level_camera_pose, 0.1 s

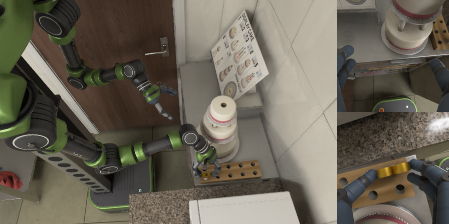R 92 1086 308, 2 89 -45, -99 6 8, 46, tips 0 -32 145, 12 32 147, -12 29 146. L -55 920 582, 70 71 -7, -10 0 -99, 116, tips 0 67 145, 12 -66 147, -12 -66 147. Base. Camera 1164, -7 86 51, 100 8 0
R523771327502589455401506508046t500500500i500500500m500500500 L486730396570571493490500401116t500500500i500500500m500500500 B500500500

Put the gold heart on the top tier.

R523771327502589455401506508026t500512497i500490498m500492498
